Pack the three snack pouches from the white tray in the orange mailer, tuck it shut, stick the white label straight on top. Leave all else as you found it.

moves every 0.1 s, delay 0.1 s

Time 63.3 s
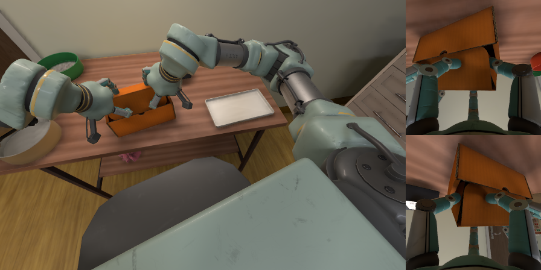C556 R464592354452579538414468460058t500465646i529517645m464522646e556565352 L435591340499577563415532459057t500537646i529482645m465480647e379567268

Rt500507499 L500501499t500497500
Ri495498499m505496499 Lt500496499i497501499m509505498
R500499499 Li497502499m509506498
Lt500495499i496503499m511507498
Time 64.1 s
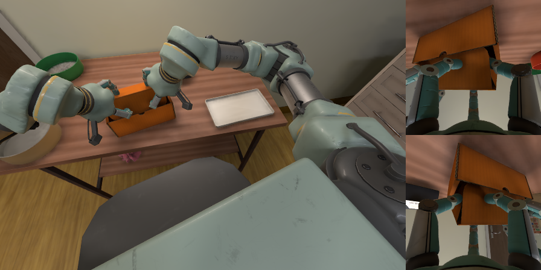C556 R464592354452579538414468459053t500468646i527516646m466521646e556566352 L435592340498576564414532460054t500535646i527484645m466481647e378567268

Rt500504499i499500500m503497500 Lt500499500i499500500m507506498
Rt500502500i500500501m502497500 Lt500501500i502499501m505505499
Rt500501500i501501501m501498500 Lm504505499
Lt500498500i502498501
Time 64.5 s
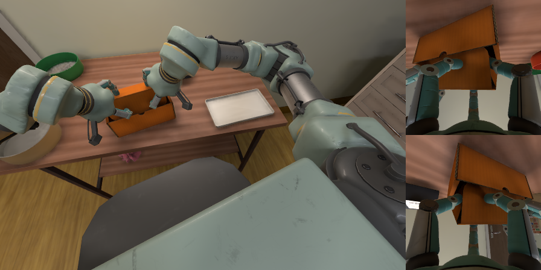C556 R464592354452579538414468459053t500469647i528516646m466520647e556566352 L435592340498577564414532460055t500537646i528484645m466482647e378567268

Rm500499500 Lt500495499i498500499m506505498
Lt500492498i494503498m510507497
Rt500501500m499500500
Lt500494499
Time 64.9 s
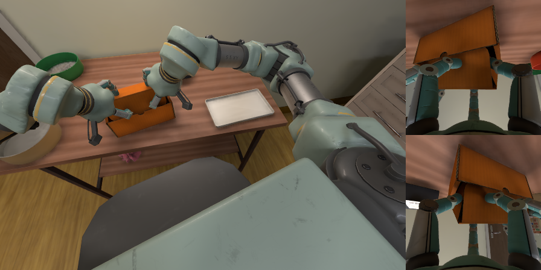C556 R464592354452579538414468459054t500468647i529517647m465520647e556566352 L435592340498577564414532459055t500535646i529484645m466483646e378566268

Ri501500500 Lt500496499i495503499m508505498
Ri500500499m501500499 Lt500497500i496502499m508504499
Lt500498500i497501500m506503499
R504500498497498499500t500500499i501501500 L497500496497502498500t500499500i499500500m503501500
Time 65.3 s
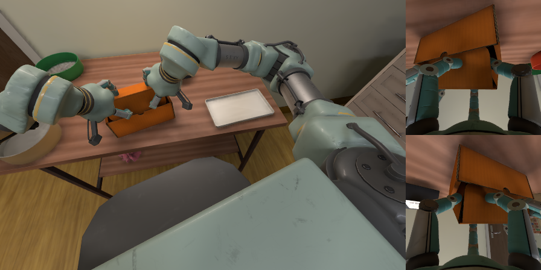C556 R464592354452579538414468459055t500467647i529517646m465520646e556566352 L435592340498577564414532460054t500535646i529485645m466483646e378567268

R509501498493495497500t500496499i504502500m499501500 L492501491492505496500t500500499i500499500m499500500
R514503498489493496500t500493500i507504501 L489503487488508493500t500501500i501499500m499499500
R516504498486492495500t500493500i506504500m499500501 L489504485486510492500t500502500i502499500m498500500
R515505498485492495500 L491504486485511491500t500503500i504498500m498501500
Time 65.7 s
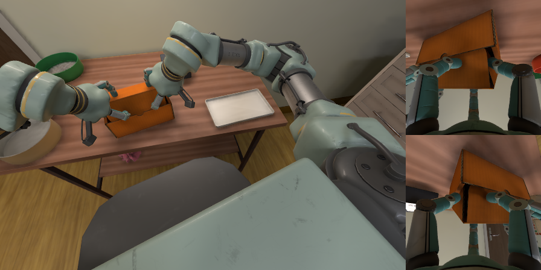C556 R467593353453583530415467458064t500462647i534519647m464522646e559566351 L433593337505582558414533462059t500538646i529484645m463480647e376567264

R513505497485492495500i502501500 L494504489485511491500
R510506497485491495500 L496506491485511491500m500501499
R508508496485491495500 L498508493485511491500
R505511496488493497500 L499511494488508493500m501502499
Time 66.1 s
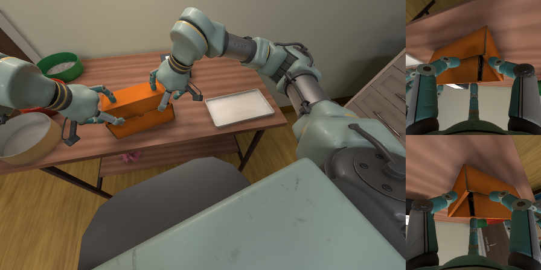C556 R471595352456589511418465455069t500458647i536521647m462523647e562567351 L431595333519589542413535466065t500540646i533482645m461480646e374568262

R504514496493496498500m502497499 L500513495
R503515496m503497499 L501515495
R502514496 L501515496m502502500
R501510497 L501511497
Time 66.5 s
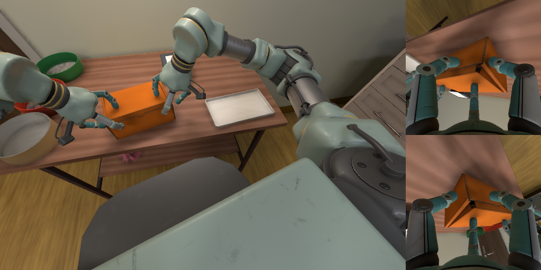C556 R472600351457590502419463454068t500458647i536521647m463521646e563570350 L431600332526591533412537468065t500540646i533482645m461481646e375570261

hold
R500502499
Lm503502500
hold
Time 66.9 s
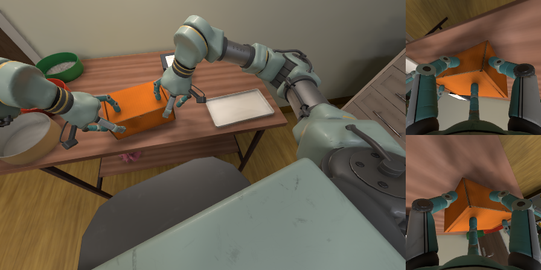C556 R472602350458591502419463454067t500458647i536521647m464520646e563571350 L431602332526591533412537468065t500540646i533482645m461481646e374571260

Rm500500501
Lm504502500
R500498500 L500498499
R500489500m500501500 L500489499499501500500
R500479502502498499500 L499478500500503502500m504501500
R502466508510493498500 L494462504502511507500i501499500
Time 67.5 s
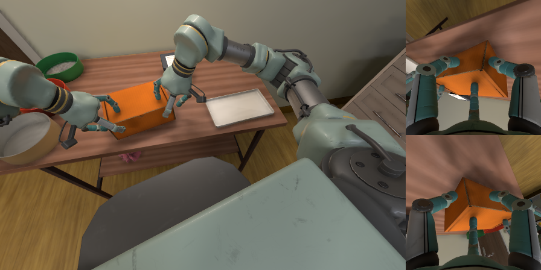C556 R472600351458591502419463454067t500458647i536521647m464521647e563570350 L431600331526591533412536469063t500540646i533482645m464482646e374570261

R504460515519487496500m499500500 L489452508504519513500t500501500i502498500m500498500
R505463522526481495500 L484452511506527518500i503498501
R506470526530478493500 L482457513506531521500
R506477529532477492500 L480463514506533522500i502499501m500499501
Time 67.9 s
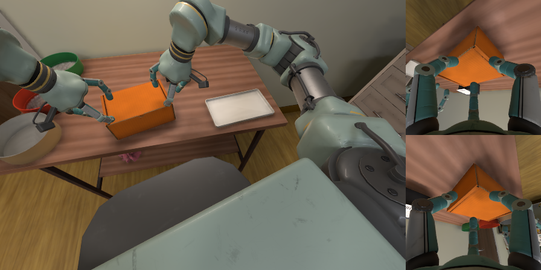C556 R473589357460590516427480434067t500458647i536521647m464521647e563558352 L427586335519593532403522493066t500541646i535480646m464480646e374555264

R506480530533477491500 L479465515505534522500
R506481529532478489500 L478466515504535523500m500499500
R506481529532478487500 L479466514503535523500
R506481529532479485500 L479466514502535523500
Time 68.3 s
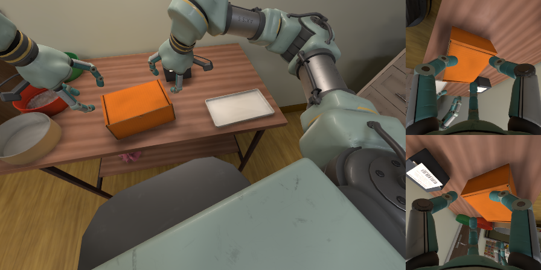C556 R475583367463585538446514417068t500458647i536521647m464521647e564549352 L420576340508595532405498531067t500541646i536480647m464479646e376541266

R506482529532480483500 L479467514501535523500
R506482529531481481500 L479467514499536523500
R506482529530482479500 L479467514498536522500
R505482530530483477500 L480467514498535522500
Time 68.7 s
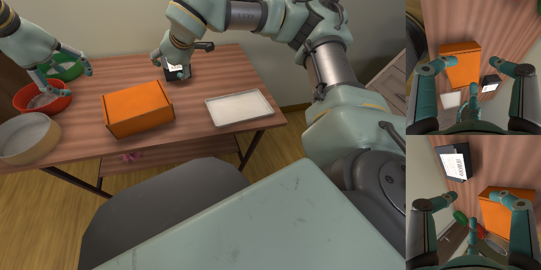C556 R477577377469575558471551419068t500458647i536521647m464521647e565540351 L413566344496595531427477564067t500541646i536480647m464479646e380527268

R505482530529484477500 L480469513498532521500
R505482528529485476500e495475497 L484475510498527517500
R505483526527486477500e495469495 L488481507498520513500
R504486521522489481500e494464493 L494488504499512508500
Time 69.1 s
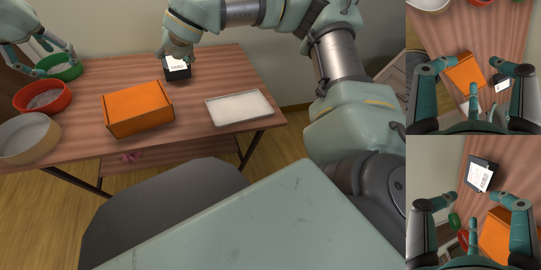C556 R479572387475561575500577437068t500458647i536521647m464521647e563532350 L407558348487594531456467583067t500541646i536480647m464479646e384518268

R504490516516492486500e495468493
R503494509e496479495
R502496504504498496500e497489497
L500499499
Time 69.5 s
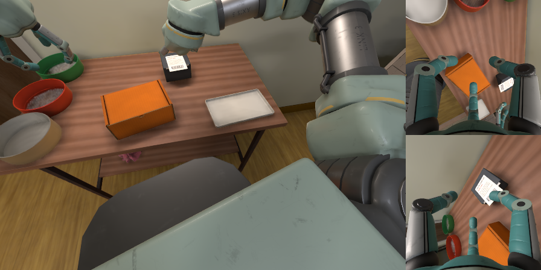C556 R480570392477553581514585449068t500458647i536521647m464521647e562523348 L406556349486594531461466586067t500541646i536480647m464479646e385517269

hold
hold
hold
R500501498 L500501498
R500507498e499510501 L500507498e501510502
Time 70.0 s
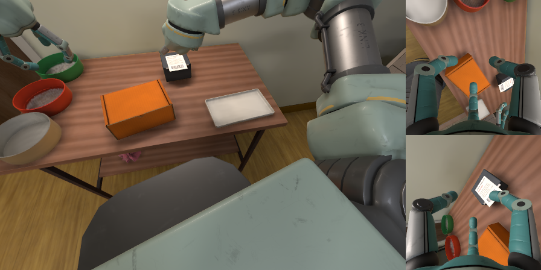C556 R480569392477553581515585449068t500458647i536521647m464521647e562523348 L406556349485594531461466585067t500541646i536480647m464479646e385517269

R500516498e499519501 L500516499e501519502
R500526499e499528501 L500526499e501528503
R500532499e498534502 L500533499e500534503
R500533499e499534502 L501533499e500534503
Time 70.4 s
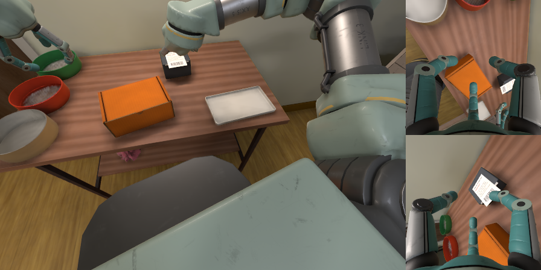C556 R480570392477554581515584449068t500458647i536521647m464521647e562523348 L406557349485594531461466586067t500541646i536480647m464479646e385518269

R500530499e499532501 L501530499e500532502
R500527499e499531501 L501527498e501530502
R501527499e499531501 L500527498e501530502
R501527499e499530501 L500527498e501530502
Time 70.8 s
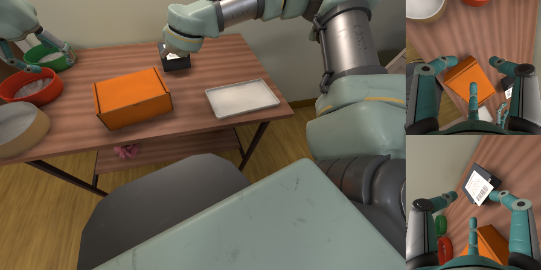C556 R479571392477553581515584449068t500458647i536521647m464521647e562524348 L406558349485594531461466585067t500541646i536480647m464479646e384518269

R501526499e499529500 L500526499e501529502
R500521499e500526499 L500521499e503526502
Re500520500 L501513499
hold
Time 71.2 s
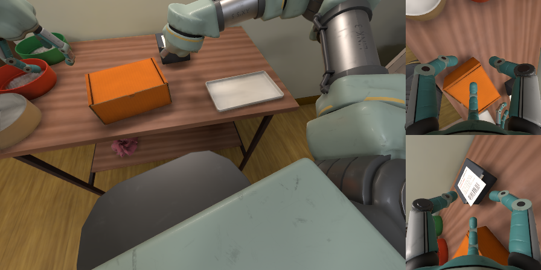C556 R480570392477554581515584449068t500458647i536521647m464521647e562523348 L406557349486594531461466586067t500541646i536480647m464479646e385517269

hold
hold
hold
R499508505t500504500i497498500m503499500e496501501
